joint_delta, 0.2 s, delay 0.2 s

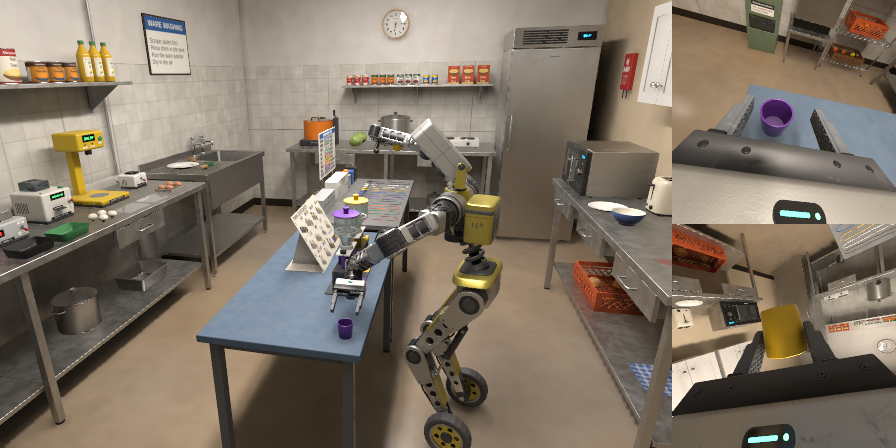R joints 129 24 -137 39 -116 113 87, 504 -506 513, -24 -88 -41, 96 -27 0, 53. L joints 90 79 -128 112 38 -110 -32, 270 563 90, -22 88 -43, 97 24 0, 80. Torso joints 367. Base. Camera -380 1786 875, 46 -83 -32, -88 -48 -2

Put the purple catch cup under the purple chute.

R500500500501500500500490 L488491495492502494520500 B500500500
